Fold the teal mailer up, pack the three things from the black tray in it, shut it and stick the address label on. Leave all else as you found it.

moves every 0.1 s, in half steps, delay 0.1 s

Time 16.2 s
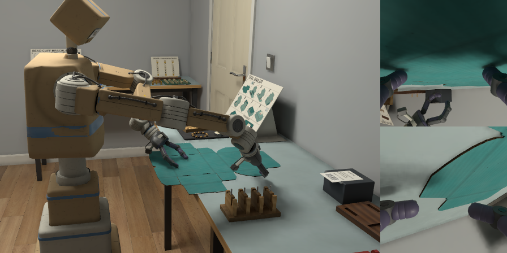C516 R564637598531569566442459570048t500467630i500532631e488571537 L493642627574561472536500593083t500551646i500452646e444576703

R496496498 L494508499508500480500
L493508500508500480500
L496508501509500479500e526488433
R491496509 L497508502508500484500e514508451
R487496526 Le503516480
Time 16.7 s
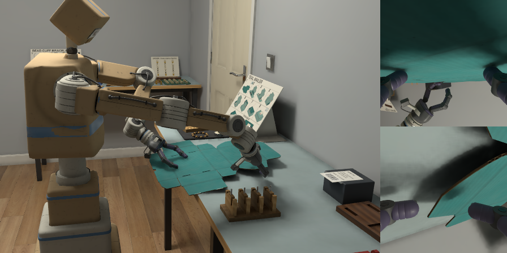C516 R564637598531569566442459570048t500467630i500532631e488571538 L492643626583549474535491593084t500552646i500452646e450571692

R485494538 L498506504
R486494539 Le492518513
R486490532 L497506502504500502500
R486488525499500498500 L498506501503500505500
R484484516499498498500 L497508500501502509500
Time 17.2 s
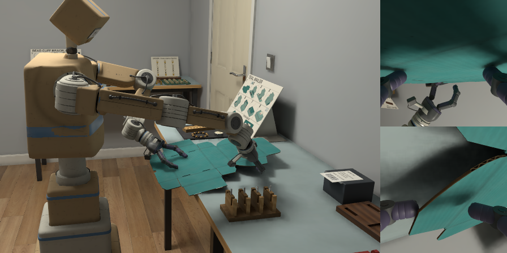C516 R562636606531569566442459570048t500467630i500532631e487570541 L492643627584547474535489593084t500551646i500451646e450574691

R486480508496498498500 L498508501499502513500
R487476502496496498500 L500508500497502517500
R487474499 L500508503498500518500e458550552
R486474498498496497500 L501508504498500518500
R486474498496496498500 L501510504497502520500
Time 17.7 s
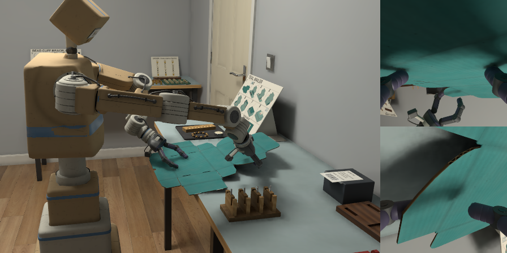C516 R559632608531570565440462570049t500466631i500532631e488567537 L492643626579556473536495593084t500553646i500453646e442581703

R477462495492492496500t500502499 L501510504497500517500
R461448491488488494500 L499510506
R448438485487482492500e496442453
R440440484487478492500
R436448482487474492500
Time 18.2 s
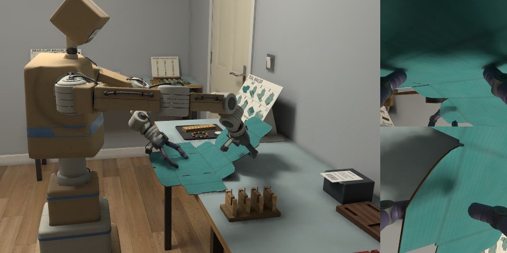C516 R552621606529573562432470567049t500467631i500532631e488557528 L493642627574562473536498593084t500552646i500451646e439586706

R432454480488470494500t500502499
R429462479489468495500
R426472479490468497500
R423478478491466494500
R425484477493466493500t500502500
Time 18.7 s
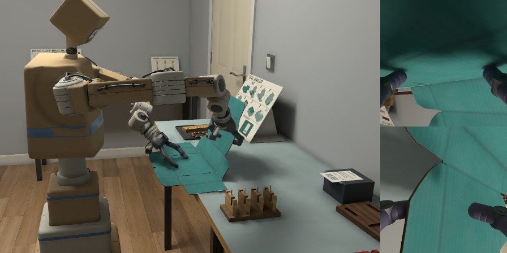C516 R534611600518577561415481550049t500467630i500532631e485547516 L493642627574562473536498593084t500552646i500451646e439586706

R427492476493464493500 L497512502498500504500
R424500473493460493500e485482469
R427508473493456490500t500503501
R430514474493456490500
R433520474496456491500t500502501
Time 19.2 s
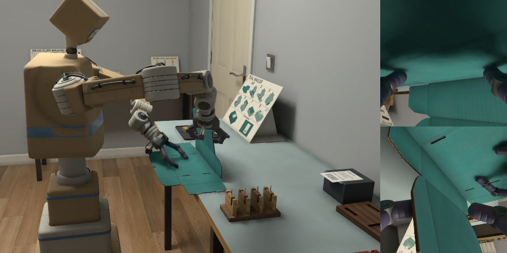C516 R515611594504580560402491519049t500467631i500532631e481543506 L493643627573562472536499593084t500552646i500451646e439585706

R435526475497456492500
R437534474497458492500
R438542475500460493500t500501500
R474520491500484497500
R525478514499518506500
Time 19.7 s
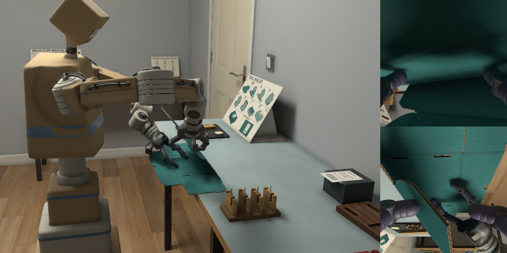C516 R499619587489582556402499482048t500467632i500532631e479545500 L493643627573562472536500593084t500552646i500451646e439585706

R564454531500544510500
R578454538502554513500
R584466536505556514500e515492538
R587474536506556513500t500500501
R589484535507554510500
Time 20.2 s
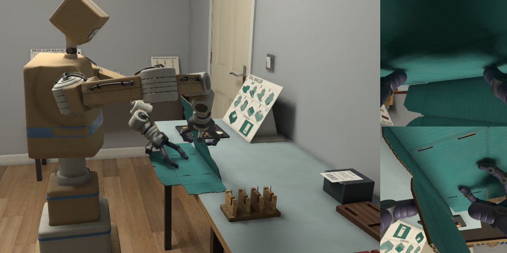C516 R513612593501580559401490514048t500468632i500532631e481544506 L493643627573562472536500593084t500552646i500451646e439585706

R591496536509550509500t500499500
R590510534509546509500t500499500
R588520531510544507500t500500498
R582528523512540506500t500500498
R577534512511536505500t500500498
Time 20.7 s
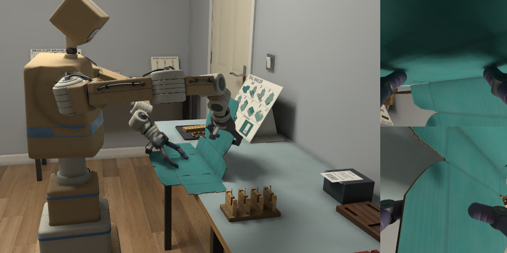C516 R537612602518577561417479552049t500467633i500532631e486548519 L493643627573562472536500593084t500552646i500451646e439586706

R562530490507528503500t500500498
R546520465504516499500t500500499
R527510461503508498500
R511504477
hold
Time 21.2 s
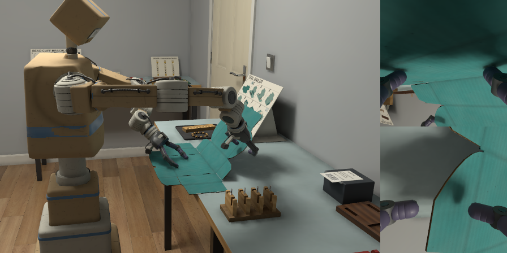C516 R552619598528574561430473566048t500467630i500532631e488555522 L493643627573562472536500593084t500552646i500451646e439586706

R498498501
R498498501500500500500
hold
R489494495498498501500t500498503i500502503 L495504503502502503500
R455486478490496503500 L492474503506508501500t500499500
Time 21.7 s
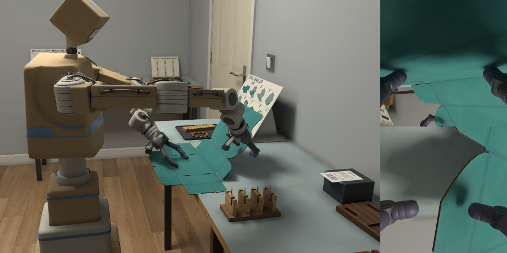C516 R553619598529574561430473566048t500467630i500532631e488555522 L493643627573562472536500593084t500552646i500451646e439586706

R422478462480494507500t500497505i500504506e486454456 L484448502512516499500t500498500i500502500
R402474459477492509500t500498504 L474450501521532492500t500491500i500513500
R404478468477492509500t500497504i500505506 L462476502530546491500t500484499i500524498
R413490498476494507500t500497504i500503504 L459494505535552490500t500496500i500503500
R422500528475496506500t500496505i500504506 L458496503536554489500i500498496
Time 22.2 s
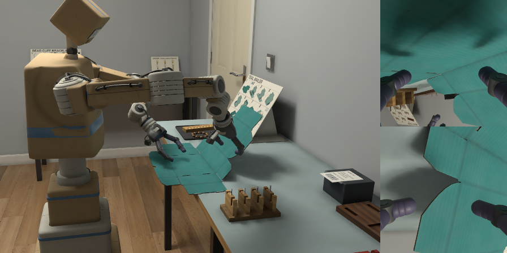C516 R535615590522583551428479566057t500464636i500537637e484546512 L488635627569564466554486583067t500544646i500460646e439579709

R431510566474498501500t500497505 L458496503536554489500t500502499i500493500
R436518590474500499500t500496505i500503505 L457496501536554489500t500494500i500506499
R441524600476502497500t500497504 L458496503535552490500t500497496i500502495
R447530594479502498500t500498503i500502503e498492639 L458496500536552492500t500497493i500502493
R458542572483502497500t500498502e494508612 L457496498537554491500i500499493
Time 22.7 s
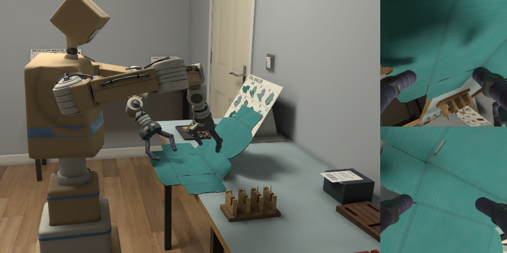C516 R519619605522592532428493569069t500458644i500543645e487541533 L477635627557570457582459540059t500539645i500464644e439572713

R474552543489500498500 L459496497536554489500t500498493i500501493
R487562516 L460500496533552491500t500497495i500503493
R495564503 L466506497531546492500i500504494
R498558497 L476522497523532494500t500498498
R499548498 L489538498512518496500t500498497
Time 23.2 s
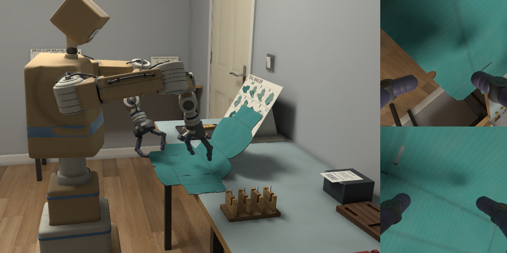C516 R513633616522595523428500569072t500456646i500544646e486547550 L467636627543579457584447487053t500536635i500467633e443563710

R497538500 L497554500504508499500t500497496
R497530500 L501554502t500496500i500506498
R499516498 L501534502t500495501i500510497
Lt500500499i500499500
hold
